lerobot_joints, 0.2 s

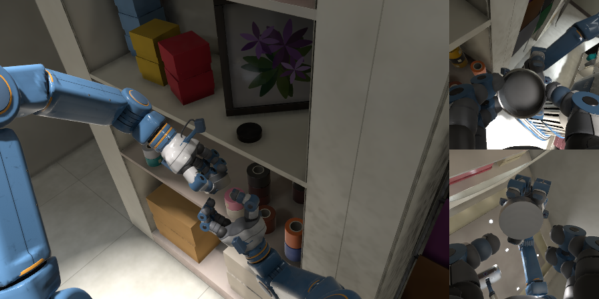R joints -7 101 25 68 87 98 41, 410 251 32, -9 61 79, -54 64 -55, 54, tips 0 -39 110, 16 38 112, -15 37 112. L joints 52 16 20 111 32 57 -5, 418 289 78, 31 -70 -65, -71 -62 33, 48, tips 0 36 115, 17 -32 117, -18 -38 118. Torso joints 259. Camera 107 -182 647, 45 60 -66, 73 -67 -10
{"right_j1.pos": -6.8, "right_j2.pos": 101.1, "right_j3.pos": 25.2, "right_j4.pos": 68.2, "right_j5.pos": 87.5, "right_j6.pos": 98.3, "right_j7.pos": 41.1, "right_grip.pos": 47, "right_thumb_x.pos": 0.0, "right_thumb_y.pos": -39.2, "right_thumb_z.pos": 109.8, "right_index_x.pos": 15.8, "right_index_y.pos": 38.0, "right_index_z.pos": 112.1, "right_middle_x.pos": -15.4, "right_middle_y.pos": 37.3, "right_middle_z.pos": 111.7, "left_j1.pos": 51.8, "left_j2.pos": 15.6, "left_j3.pos": 19.9, "left_j4.pos": 110.7, "left_j5.pos": 32.3, "left_j6.pos": 57.3, "left_j7.pos": -4.9, "left_grip.pos": 42, "left_thumb_x.pos": 0.0, "left_thumb_y.pos": 35.7, "left_thumb_z.pos": 115.3, "left_index_x.pos": 16.6, "left_index_y.pos": -32.4, "left_index_z.pos": 116.9, "left_middle_x.pos": -18.0, "left_middle_y.pos": -38.2, "left_middle_z.pos": 117.8, "t1.pos": 259.1}

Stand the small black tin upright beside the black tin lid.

{"right_j1.pos": -5.1, "right_j2.pos": 102.7, "right_j3.pos": 23.8, "right_j4.pos": 66.6, "right_j5.pos": 85.9, "right_j6.pos": 100.1, "right_j7.pos": 41.7, "right_grip.pos": 47, "right_thumb_x.pos": 0.0, "right_thumb_y.pos": -39.3, "right_thumb_z.pos": 109.9, "right_index_x.pos": 14.8, "right_index_y.pos": 37.9, "right_index_z.pos": 111.1, "right_middle_x.pos": -15.4, "right_middle_y.pos": 37.0, "right_middle_z.pos": 111.3, "left_j1.pos": 45.5, "left_j2.pos": 17.1, "left_j3.pos": 18.6, "left_j4.pos": 106.4, "left_j5.pos": 27.3, "left_j6.pos": 52.2, "left_j7.pos": 6.9, "left_grip.pos": 29, "left_thumb_x.pos": 0.0, "left_thumb_y.pos": 24.0, "left_thumb_z.pos": 111.5, "left_index_x.pos": 12.6, "left_index_y.pos": -25.9, "left_index_z.pos": 114.8, "left_middle_x.pos": -12.2, "left_middle_y.pos": -23.2, "left_middle_z.pos": 113.8, "t1.pos": 259.0}
